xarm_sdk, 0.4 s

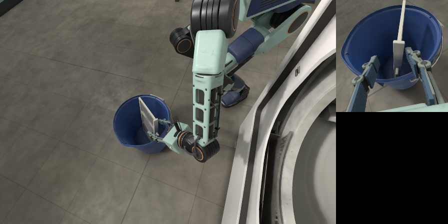R 479 227 288, 37 -74 -56, -90 -44 -1, 60. Camera 491 550 950, -12 -49 -86, -91 41 -11
arm.set_servo_cartesian([478.8, 227.1, 288.4, -179.0, -55.7, -64.4])
arm.set_gripper_position(367)

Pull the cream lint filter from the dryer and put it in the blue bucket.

arm.set_servo_cartesian([466.6, 250.4, 369.3, -179.9, -55.9, -64.2])
arm.set_gripper_position(678)
